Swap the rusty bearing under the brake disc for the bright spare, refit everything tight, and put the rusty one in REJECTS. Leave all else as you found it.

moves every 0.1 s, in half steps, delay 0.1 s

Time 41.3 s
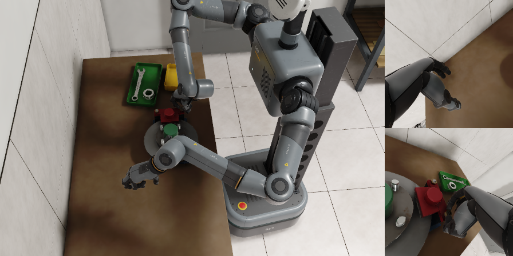C553 R485836524500600500429500570004t517530607i525557609m506544573r487540565e487746580 L454818424500600500600500509075t517499624i528408625m506407625r487460567e564784400

Rt502513495i499486492m500500497r500500497
Rm500500497r500500497
R500498503500484500500m500500497r500500497
R498498501502456499500m500500497r500500497
R498498501502450499500
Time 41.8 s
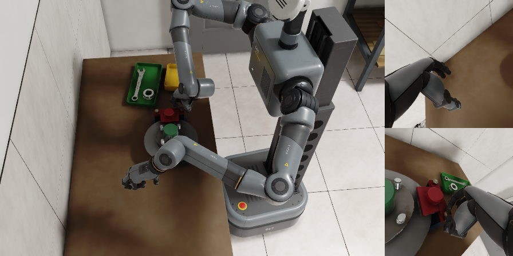C553 R485836524500600500423500564003t516530607i525557609m506544568r487540560e487746581 L454818424500600500600500509075t517499624i528408625m506407625r487460567e564784400

R500494503499466498500m500500497r500501498
R500492503499484498500
R501488502
R500488500i499486491m500501498r500501499
R501490502
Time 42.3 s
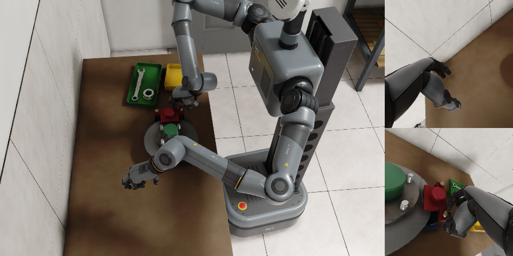C553 R485834524500600500411500545003t516531607i525557610m506544565r487541558e488741585 L454818424500600500600500509075t517499624i528408625m506407625r487460567e564784400

R500492500
Rr500501499
hold
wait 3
R502500499
hold
